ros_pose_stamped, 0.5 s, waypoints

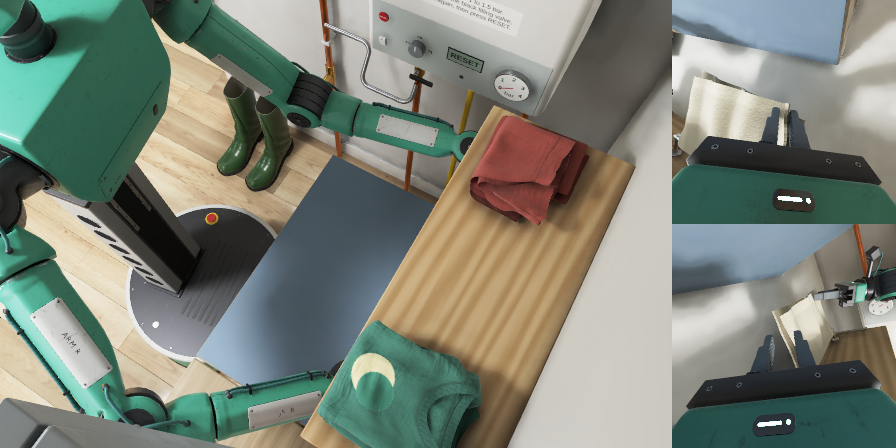R 799 -87 1037, 63 76 -17, -72 65 25, 29. L 878 172 1018, 75 -60 -29, 58 80 -15, 14. Base. Camera 760 -375 2142, -20 35 -91, 92 38 -6
right_pose: {position: {x: 0.7989, y: -0.0869, z: 1.0373}, orientation: {x: -0.233, y: 0.728, z: 0.347, w: 0.543}}
right_gripper: {position: 0.0292}
left_pose: {position: {x: 0.8777, y: 0.1721, z: 1.0180}, orientation: {x: 0.207, y: 0.775, z: -0.241, w: 0.546}}
left_gripper: {position: 0.0144}
base: {forward: 0.0000, left: 0.0000, turn_left: 0.000}

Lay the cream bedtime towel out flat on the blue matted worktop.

right_pose: {position: {x: 0.7988, y: -0.0868, z: 1.0374}, orientation: {x: -0.233, y: 0.728, z: 0.347, w: 0.543}}
left_pose: {position: {x: 0.8775, y: 0.1723, z: 1.0177}, orientation: {x: 0.207, y: 0.773, z: -0.242, w: 0.548}}
left_gripper: {position: 0.0019}
